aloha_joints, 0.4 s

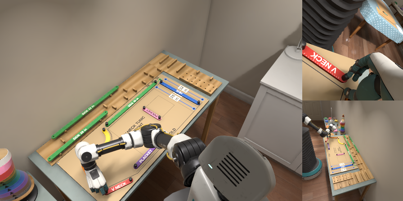R joints 3 49 94 88 -98 -92, 330 -383 42, 0 3 -100, -17 98 3, 21, tips 14 29 125, 24 65 126, 6 65 125, -10 40 65, -21 39 60. Torso joints 405. Base. Camera 293 179 1248, -24 -62 -75, -94 35 0
[0.052, 0.863, 1.648, 1.543, -1.711, -1.605, 0.22, 0.014, 0.029, 0.125, 0.024, 0.065, 0.126, 0.006, 0.065, 0.125, -0.010, 0.040, 0.065, -0.021, 0.039, 0.060, 0.405, 0.000, 0.000, 0.000]

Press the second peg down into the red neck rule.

[0.067, 0.838, 1.604, 1.519, -1.722, -1.640, 0.22, 0.015, 0.029, 0.124, 0.024, 0.065, 0.125, 0.006, 0.064, 0.125, -0.010, 0.040, 0.066, -0.021, 0.039, 0.059, 0.405, 0.000, 0.000, 0.000]
